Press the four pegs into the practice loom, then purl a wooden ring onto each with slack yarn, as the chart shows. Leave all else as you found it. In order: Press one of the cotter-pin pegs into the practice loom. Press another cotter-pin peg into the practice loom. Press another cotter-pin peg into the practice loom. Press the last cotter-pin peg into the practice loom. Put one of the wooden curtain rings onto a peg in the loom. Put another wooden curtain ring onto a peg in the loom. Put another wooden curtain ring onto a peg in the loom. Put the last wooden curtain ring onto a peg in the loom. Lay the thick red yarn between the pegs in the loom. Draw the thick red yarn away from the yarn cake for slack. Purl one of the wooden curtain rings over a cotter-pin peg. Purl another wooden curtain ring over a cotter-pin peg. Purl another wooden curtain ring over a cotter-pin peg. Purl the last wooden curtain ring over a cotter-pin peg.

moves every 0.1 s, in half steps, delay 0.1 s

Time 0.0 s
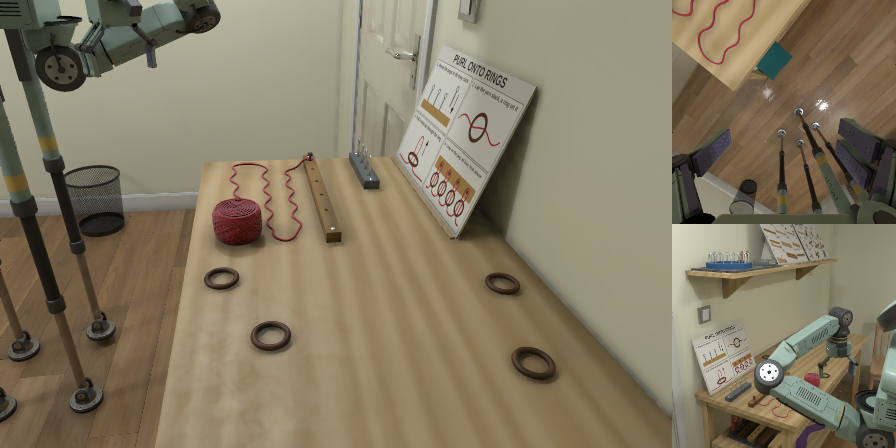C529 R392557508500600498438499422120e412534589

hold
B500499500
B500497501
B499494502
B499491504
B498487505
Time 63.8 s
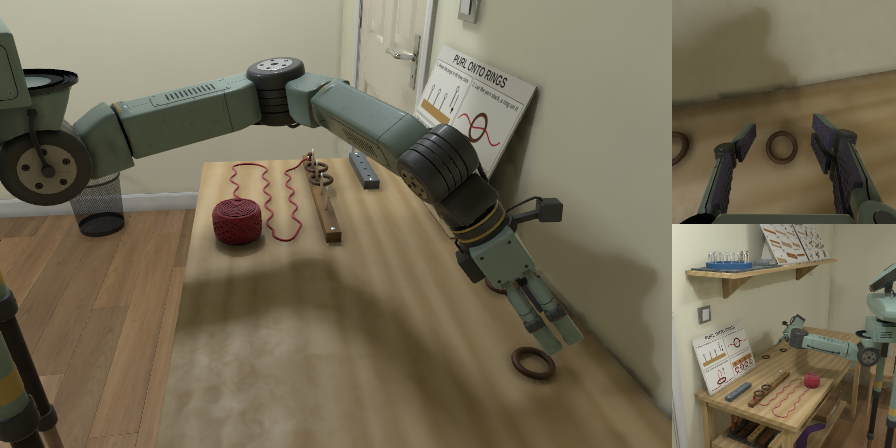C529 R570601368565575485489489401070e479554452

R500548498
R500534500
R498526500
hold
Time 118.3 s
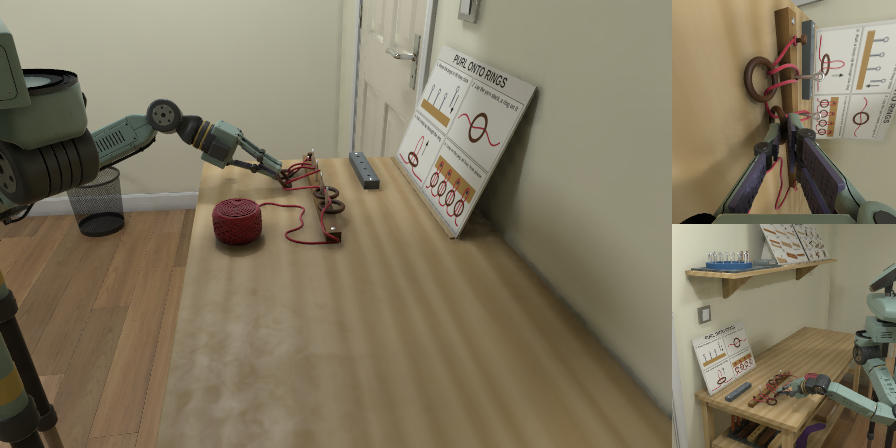C529 R468606499590544500544410500008e338609460

R494508501
hold
R500502500
hold
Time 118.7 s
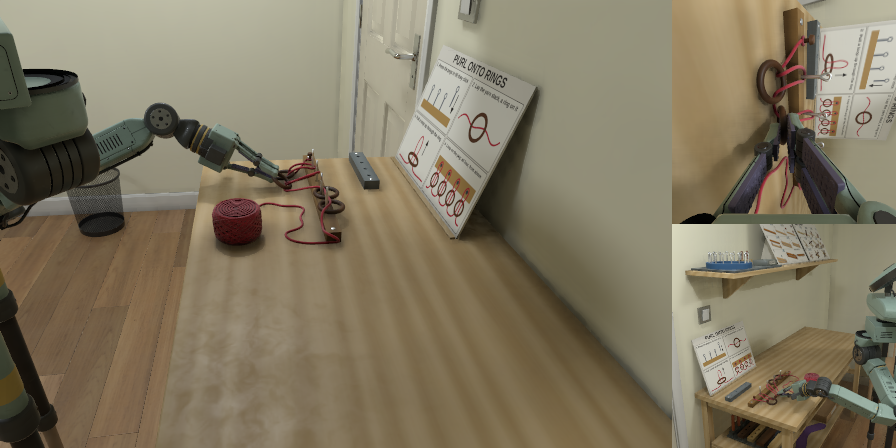C529 R466608499589545500545411500008e337610458

hold
hold
R500502500500500500510
R500502500500500500507
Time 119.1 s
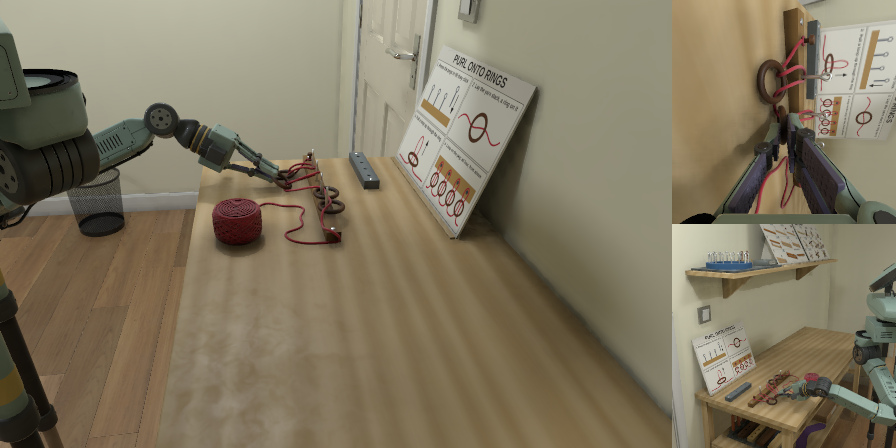C529 R466608499589545500545411500009e337611457

hold
hold
hold
hold
R484494500501500506500
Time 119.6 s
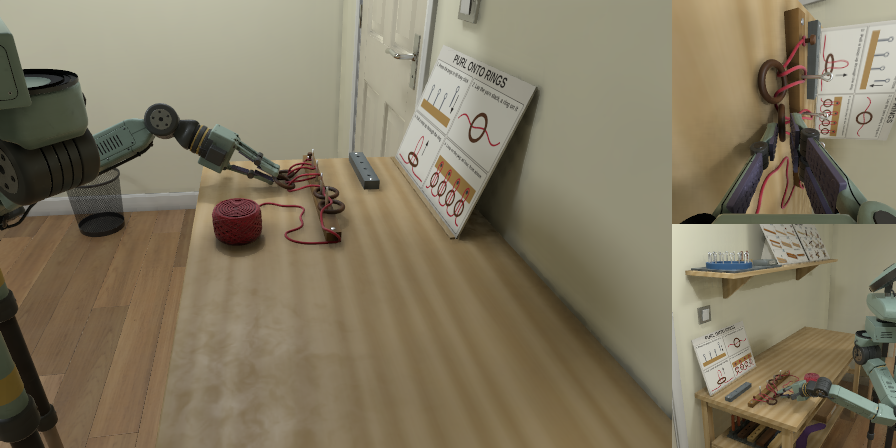C529 R466608499589545500545411500015e337611457

R471488500501500513500
R475476501499500520500
R490468500498500526500
R500458500499500533500
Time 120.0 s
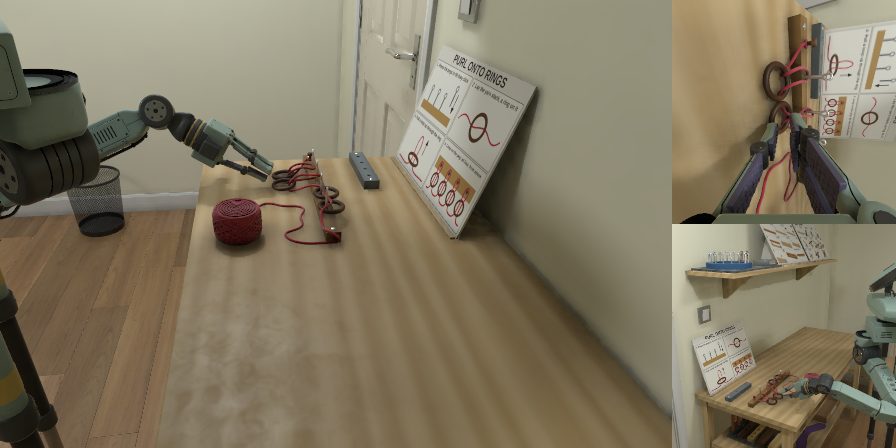C529 R462606499585552500552415500015e335604459

R506452501500500535500
R510450500502500537500
R513452497502500537503
R521460490504502538500
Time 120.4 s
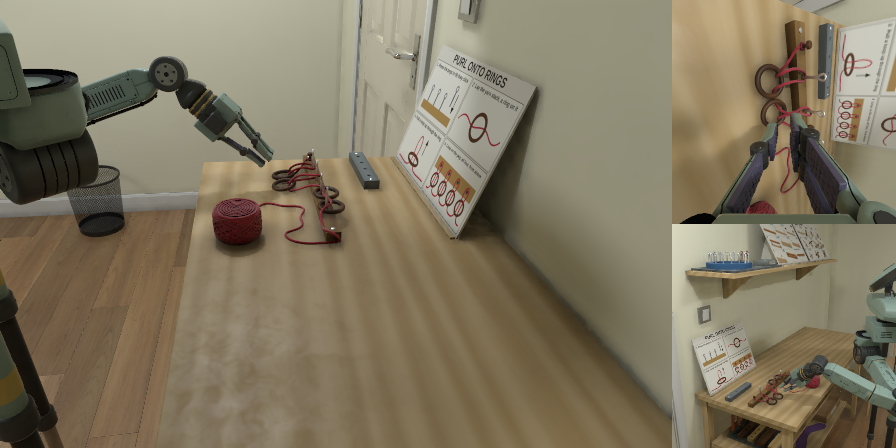C529 R463595499568573500573432500015e340575477

R530468484506504536500
R545480475513504534500
R557490468517506533500
R564498463517508533500
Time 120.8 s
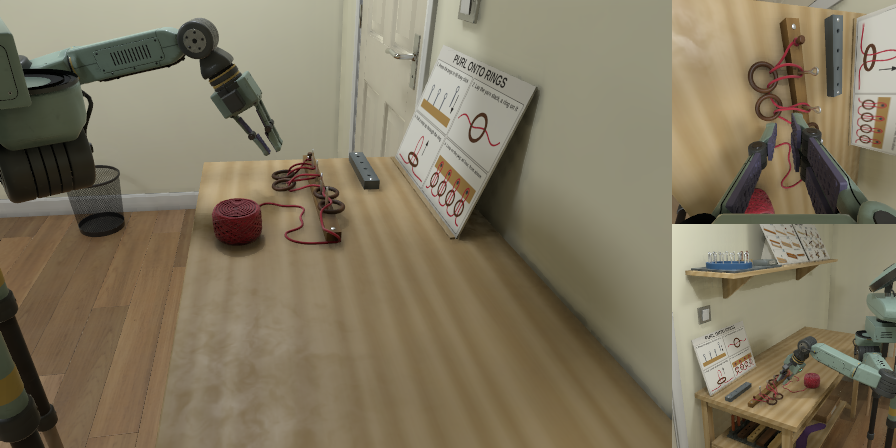C529 R471589495548588504588453494018e356553488

R566502464517506533500
R564502463518506531500
R564500463520508531500e634434516
R566500464517508533500e640464516
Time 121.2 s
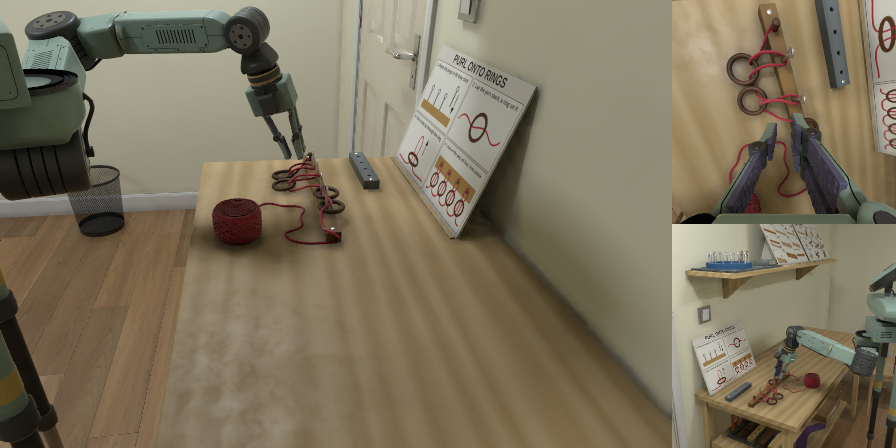C529 R482590489529595512595472487018e375540493

R566502464517508533500e648478507
R564502463517506533500e643472492
R566500462519508533500
R564500463520508531500
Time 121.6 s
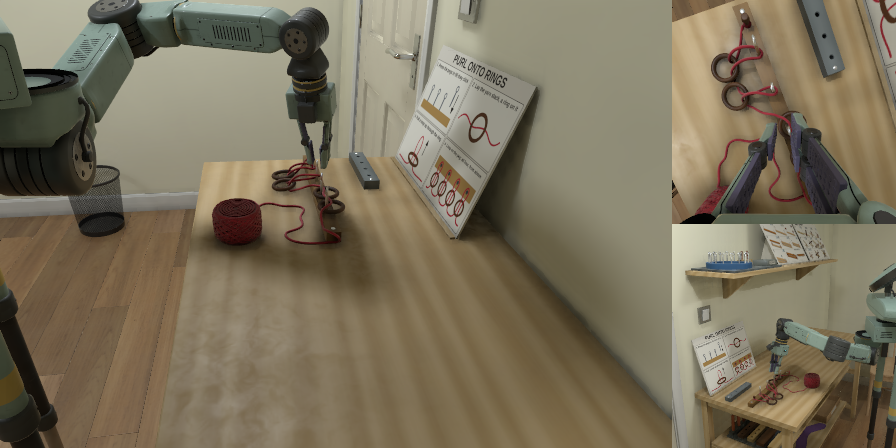C529 R495590481507597523598497479018e404533494

R562500463518508529500
R550498470515506524500
R538498478510504519500
R521500488506502510500
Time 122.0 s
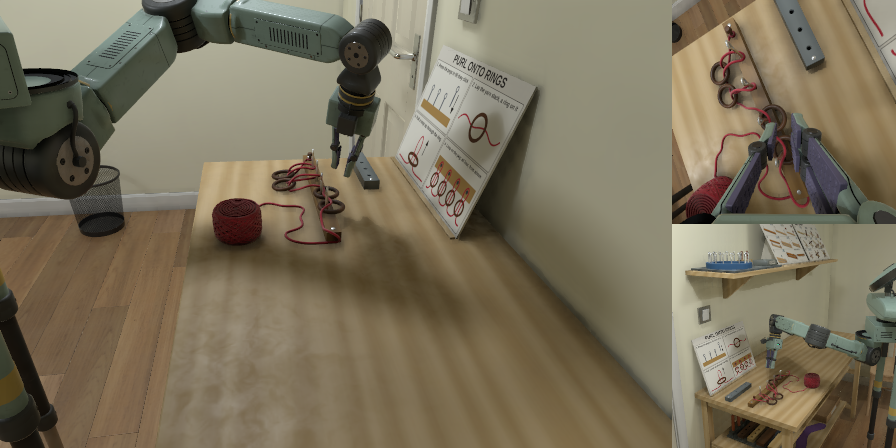C529 R509590474487593535594522475018e434528484

hold
hold
hold
hold
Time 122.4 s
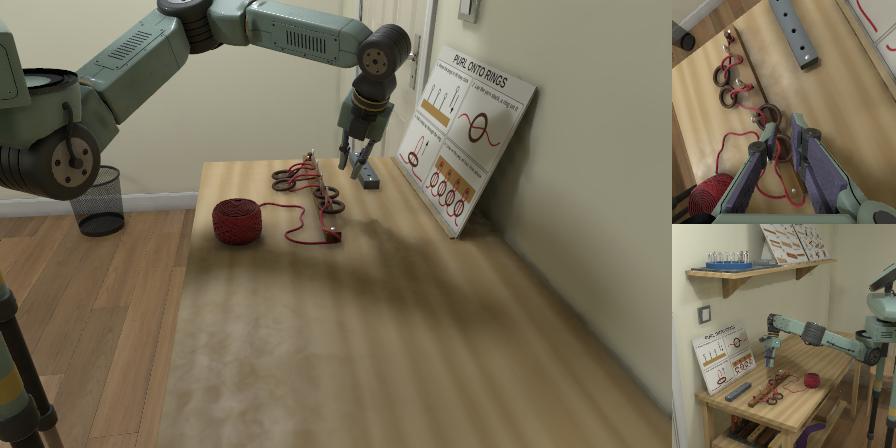C529 R510590473485592537593526475018e436528483

R500506502498500508500
R500512502496500516500
R501522504496500526500
R501526506494500534500
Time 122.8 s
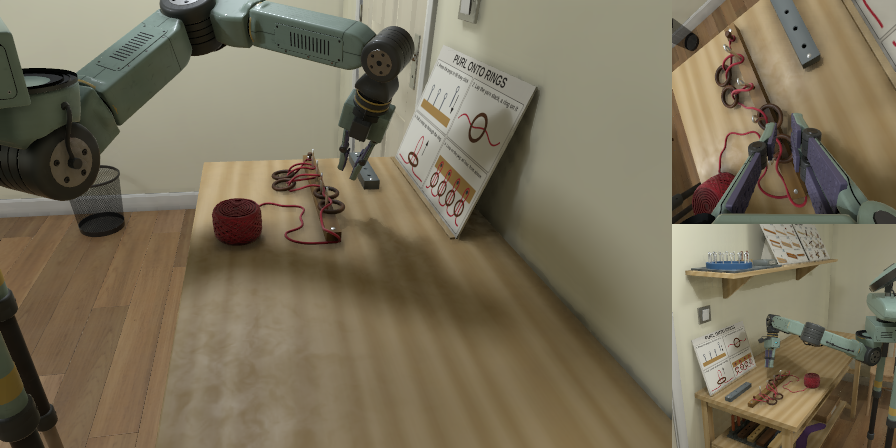C529 R510591473480591536592530475018e438529483

R501530506493500537500
R499530506493500537500e558526472
R499530506494500536500e557514464
R499528506494500536500e556512460
